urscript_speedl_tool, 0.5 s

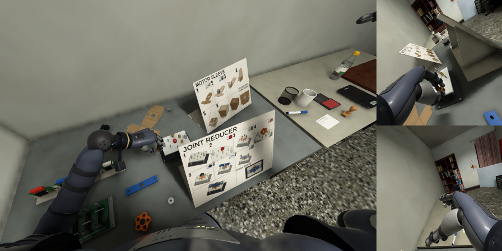R 441 69 372, 0 40 92, 94 -31 14, 96, tips 15 -12 123, 21 106 124, 4 106 125, -13 107 122, -28 104 102. L -137 528 287, 21 97 11, -83 24 -51, 5, tips 15 -37 124, 24 -58 125, 6 -56 125, -10 -43 56, -22 -42 51. Base. Camera 654, 0 79 62, 100 0 0

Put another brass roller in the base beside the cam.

speedl(in_tool([0.000, 0.000, 0.000, 0.00, 0.00, 0.00]), a=5) # right
rq_move(0) # right
set_thumb([0.000, 0.000, 0.000]) # right
set_index([0.000, 0.000, 0.000]) # right
set_middle([0.000, 0.000, 0.000]) # right
set_ring([0.000, 0.000, 0.000]) # right
set_little([0.000, 0.000, 0.000]) # right
speedl(in_tool([0.008, -0.157, 0.082, -0.34, 0.03, 0.21]), a=5) # left
rq_move(255) # left
set_thumb([0.000, 0.000, 0.000]) # left
set_index([0.000, 0.000, 0.000]) # left
set_middle([0.000, 0.000, 0.000]) # left
set_ring([0.000, 0.000, 0.000]) # left
set_little([0.000, 0.000, 0.000]) # left
set_base([0.000, 0.000, 0.000])
